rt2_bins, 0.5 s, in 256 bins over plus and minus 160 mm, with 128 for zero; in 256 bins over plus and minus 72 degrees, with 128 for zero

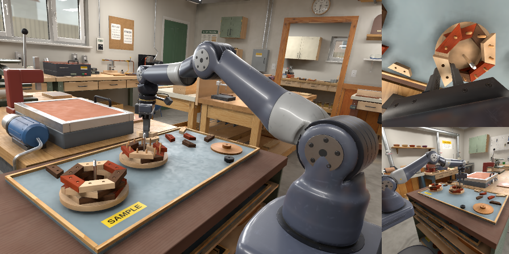R 722 -110 982, 1 0 -100, -66 75 -1, 27. Base. Camera -10 536 1286, 60 -75 -27, -77 -64 7

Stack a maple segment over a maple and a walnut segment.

0 128 127 118 128 128 128 255 128 128 128
